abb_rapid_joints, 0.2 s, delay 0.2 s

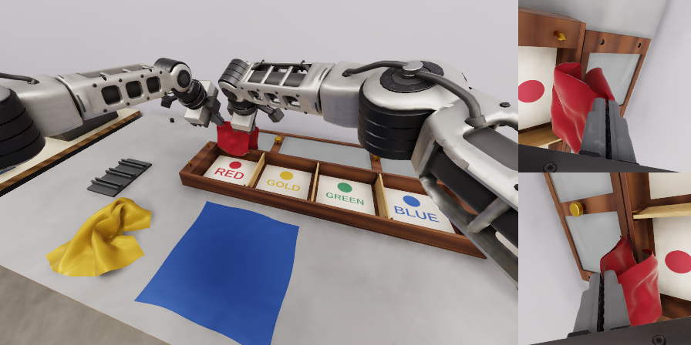R joints 99 -9 -110 41 76 -63 -16, 677 22 148, 62 -9 -78, -74 24 -63, 2. L joints 95 22 -99 53 95 -47 -78, 708 123 148, 57 -29 -77, 74 -24 63, 2. Torso joints 327. Base. Head 0 40. Camera 125 0 430, 77 0 -64, 0 -100 0
T_ROB_R: MoveAbsJ [98.8,-9.2,-110.0,40.8,76.4,-63.3,-16.3], vmax, fine, tool0;
T_ROB_R: g_MoveTo 2.5;
T_ROB_L: MoveAbsJ [95.1,21.7,-99.5,53.1,95.2,-47.4,-77.8], vmax, fine, tool0;
T_ROB_L: g_MoveTo 1.8;
Set_torso [326.8];
Set_base [0.0,0.0,0.0];
Set_head [0.0,40.0];

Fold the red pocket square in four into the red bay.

T_ROB_R: MoveAbsJ [99.0,-8.7,-112.4,44.3,78.6,-62.9,-13.5], vmax, fine, tool0;
T_ROB_R: g_MoveTo 0.9;
T_ROB_L: MoveAbsJ [94.5,23.1,-100.5,55.9,94.6,-48.1,-76.1], vmax, fine, tool0;
T_ROB_L: g_MoveTo 1.1;
Set_base [0.1,0.0,0.0];
